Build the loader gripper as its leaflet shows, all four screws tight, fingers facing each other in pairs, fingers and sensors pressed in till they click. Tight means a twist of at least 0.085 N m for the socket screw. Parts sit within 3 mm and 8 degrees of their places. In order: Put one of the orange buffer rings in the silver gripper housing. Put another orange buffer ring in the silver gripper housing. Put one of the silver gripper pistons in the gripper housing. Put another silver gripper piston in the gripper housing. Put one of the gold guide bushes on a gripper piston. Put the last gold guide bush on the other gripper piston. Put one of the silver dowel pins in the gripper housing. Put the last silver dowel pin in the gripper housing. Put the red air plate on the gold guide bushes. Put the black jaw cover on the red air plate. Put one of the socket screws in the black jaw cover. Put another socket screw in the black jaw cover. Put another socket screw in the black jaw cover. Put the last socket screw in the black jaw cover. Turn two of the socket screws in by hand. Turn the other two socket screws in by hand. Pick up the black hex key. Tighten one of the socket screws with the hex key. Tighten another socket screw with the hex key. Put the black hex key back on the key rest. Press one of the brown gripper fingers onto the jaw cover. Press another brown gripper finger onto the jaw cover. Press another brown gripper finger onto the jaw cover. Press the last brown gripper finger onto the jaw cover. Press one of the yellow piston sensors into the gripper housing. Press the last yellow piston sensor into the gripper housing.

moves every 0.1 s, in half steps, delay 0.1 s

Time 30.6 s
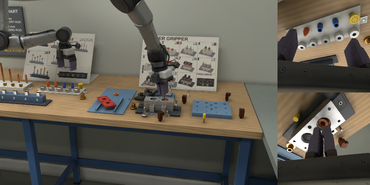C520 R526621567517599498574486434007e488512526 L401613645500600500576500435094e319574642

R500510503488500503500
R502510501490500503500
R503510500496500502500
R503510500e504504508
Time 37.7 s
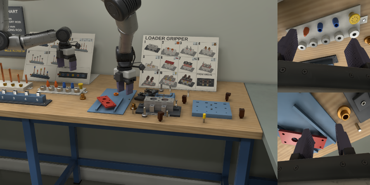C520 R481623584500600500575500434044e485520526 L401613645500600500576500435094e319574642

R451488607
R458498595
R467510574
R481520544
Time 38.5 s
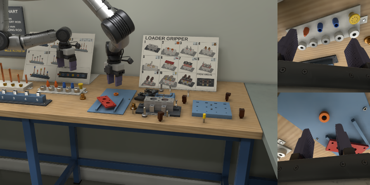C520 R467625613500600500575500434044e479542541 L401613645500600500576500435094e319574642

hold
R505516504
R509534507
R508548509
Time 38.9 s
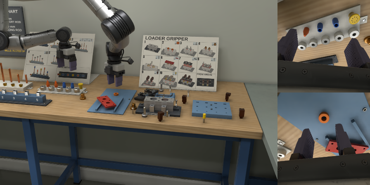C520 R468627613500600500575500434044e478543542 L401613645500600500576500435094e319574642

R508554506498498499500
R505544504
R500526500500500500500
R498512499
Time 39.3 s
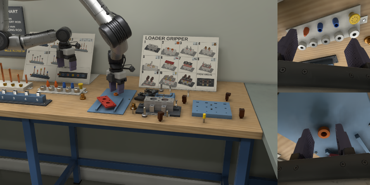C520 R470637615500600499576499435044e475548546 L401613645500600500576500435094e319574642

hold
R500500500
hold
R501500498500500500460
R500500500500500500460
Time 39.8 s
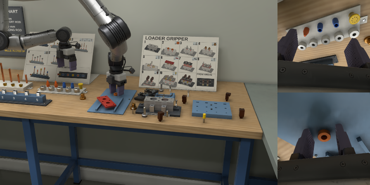C520 R470639615500600500576500435044e475548546 L401613645500600500576500435094e319574642

R500500500500500500460
R500500500500500500460
hold
hold
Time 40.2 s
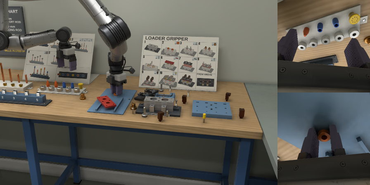C520 R470639615500600500576500435024e475548546 L401613645500600500576500435094e319574642

hold
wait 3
R501484498
R508468493
R531458474
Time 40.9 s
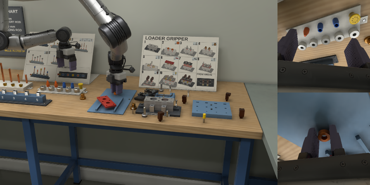C520 R470636614500600500576500435024e475548546 L401613645500600500576500435094e319574642

R555454449
R577458428
R589468417e538416451
R592474412
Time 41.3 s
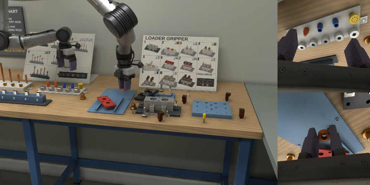C520 R483627602500600500576500435024e482536537 L401613645500600500576500435094e319574642

R592474412
R592476412
R590480415
R581490426
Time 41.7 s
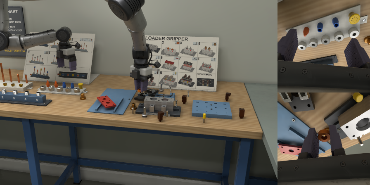C520 R504622583500600500576500435024e488519529 L401613645500600500576500435094e319574642

R567502438
R539516460
R516524482
R504518495
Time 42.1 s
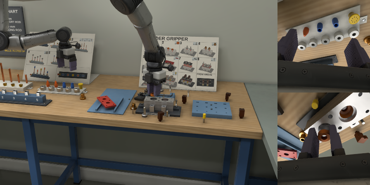C520 R516623571500600500576500435024e489513527 L401613645500600500576500435094e319574642

hold
hold
hold
R497508500
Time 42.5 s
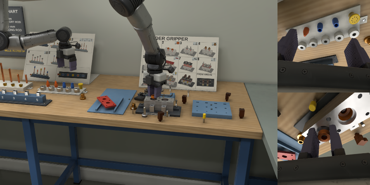C520 R516624571500600500576500435024e488515527 L401613645500600500576500435094e319574642

R497514500
R499514502
R500508500
R500504500
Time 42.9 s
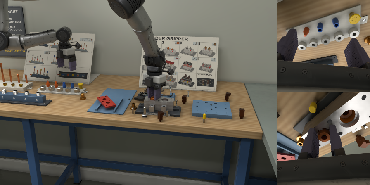C520 R516627571500600500576500435024e488517528 L401613645500600500576500435094e319574642

R500502500
hold
hold
R500500500501502498500
R500500500501504498500
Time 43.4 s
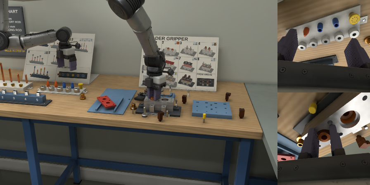C520 R516627571500600500576500435024e488518528 L401613645500600500576500435094e319574642

R501500498500502500500
R501500498500498500500
R500500500
R500500500500498500500
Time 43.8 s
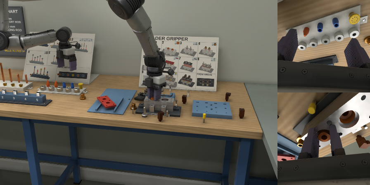C520 R516627571501600500575500434024e488517528 L401613645500600500576500435094e319574642

hold
hold
R499500502500502500500
R499500502500504500500
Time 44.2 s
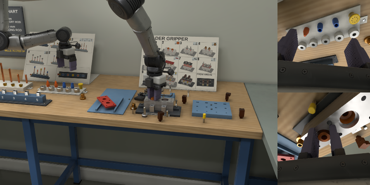C520 R516627571501600500575499434024e488517528 L401613645500600500576500435094e319574642

hold
R500500500500498500500
hold
hold
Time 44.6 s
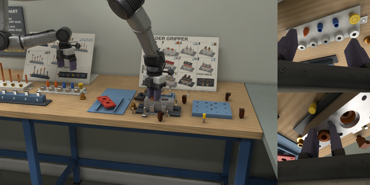C520 R516627571501600500575500434024e488518528 L401613645500600500576500435094e319574642

R500500500499498502500
R501500498499496502500
R501500498500496500500
R500500500500496500500
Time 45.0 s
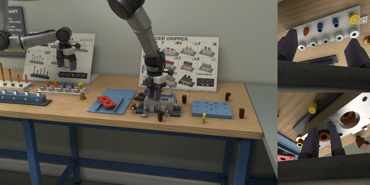C520 R516627571500600500576500436024e488518528 L401613645500600500576500435094e319574642

hold
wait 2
R500500500500500500510
hold
hold
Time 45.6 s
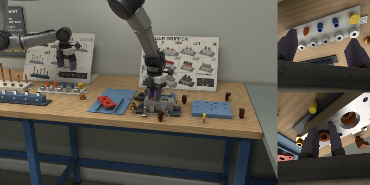C520 R516627571500600500577500437024e488518528 L401613645500600500576500435094e319574642

hold
hold
hold
hold
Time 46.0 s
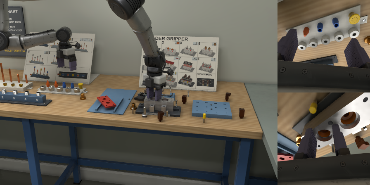C520 R516627571500600500577500437034e488518528 L401613645500600500576500435094e319574642

hold
R498488499
R497474495500500500497
R489464479
R474462459500502500500
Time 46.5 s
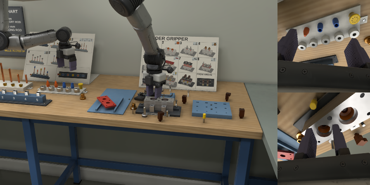C520 R515624570500600500577500437034e488515527 L401613645500600500576500435094e319574642

R457470435
R450484422502504501500
R455504431
R464520449500502500500
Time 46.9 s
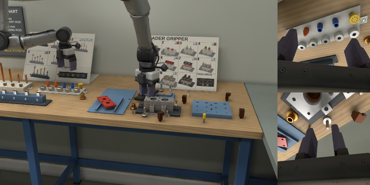C520 R506618556500600500576500435031e489501521 L401613645500600500576500435094e319574642

R480526474
R493524489
R498514499
hold
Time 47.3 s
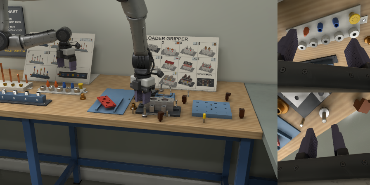C520 R502624551500600500576500435031e488502520 L401613645500600500576500435094e319574642

hold
R508510506
R515520510499500502500
R511532509
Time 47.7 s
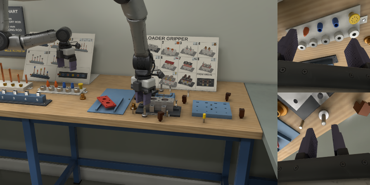C520 R503625551500600500576500435031e487504520 L401613645500600500576500435094e319574642

R505540504
R502534501
R502522501
hold
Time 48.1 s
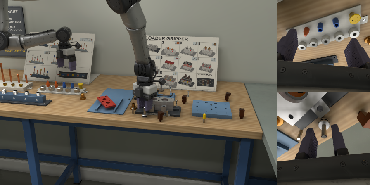C520 R505632552500600500576500435031e486512522 L401613645500600500576500435094e319574642

R501502498
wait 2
R498500499500500500469
hold
R500500500
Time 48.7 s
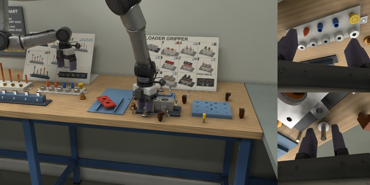C520 R505633552500600500576500435031e485514522 L401613645500600500576500435094e319574642

hold
hold
hold
hold
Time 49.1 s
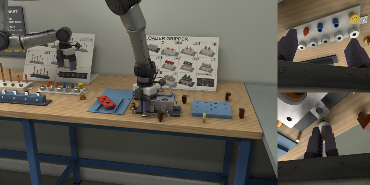C520 R505633552500600499576500435009e485514522 L401613645500600500576500435094e319574642

hold
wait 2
R500484500
R503466502
R517440508
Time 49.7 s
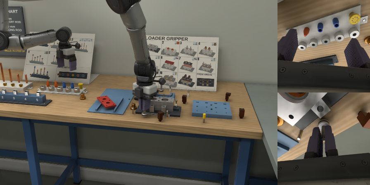C520 R505631552500600499576500435009e486512522 L400613645500600500576500435094e319574642

R534424522
R562430541
R582448557
R584474559
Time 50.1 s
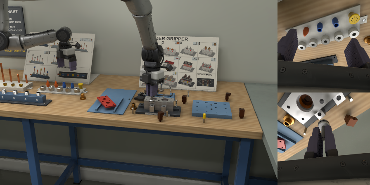C520 R515616559500600499576500435009e489502522 L401613645500600500576500435094e319574642

R571498549
R543514529
R518520512
R505516504
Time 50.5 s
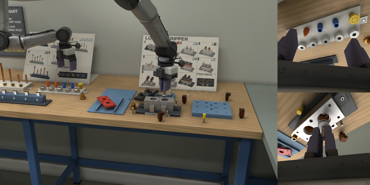C520 R528616568499600500576500435009e490509526 L401613645500600500576500435094e319574642

R500510500
hold
hold
hold
R500502500
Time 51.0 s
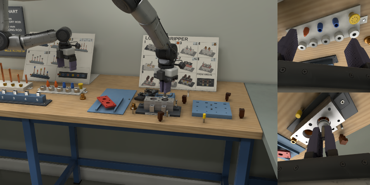C520 R528618568500600500576500435009e490512527 L401613645500600500576500435094e319574642

R500506500
R500510500
R500512500
R500512500
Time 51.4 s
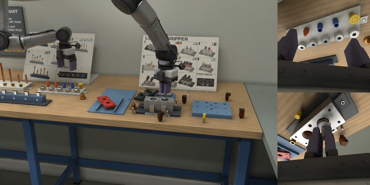C520 R528620568500600499576500435009e490513528 L401613645500600500576500435094e319574642

R500510500
R500508500501500498500
R500508500
R500510500
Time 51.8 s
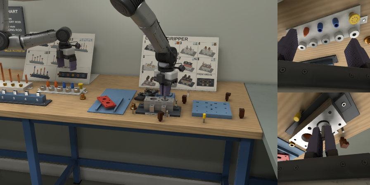C520 R528622568500600500576500435009e489515528 L401613645500600500576500435094e319574642

R500510500
R500510500
R500510500
R500508500
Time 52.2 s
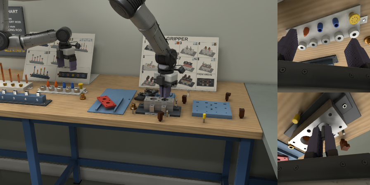C520 R528624568500600500576500435009e489517529 L401613645500600500576500435094e319574642

R500506500
hold
R500502500
hold
hold
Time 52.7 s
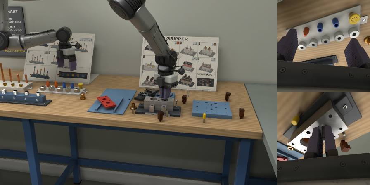C520 R528625568500600500576500435009e489518529 L401613645500600500576500435094e319574642

R500502500500500500511
hold
hold
hold
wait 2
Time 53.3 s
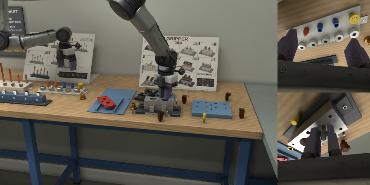C520 R528625568500600500576500435020e489518530 L401613645500600500576500435094e319574642

R500492500
R500476500
R500464516500500500512
R500458548
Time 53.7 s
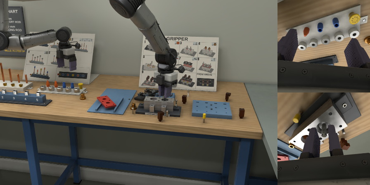C520 R528622568500600500576500435024e489516529 L401613645500600500576500435094e319574642

R499464586e514504524
R498480613e512530543
R495494626e510552559
R495502629
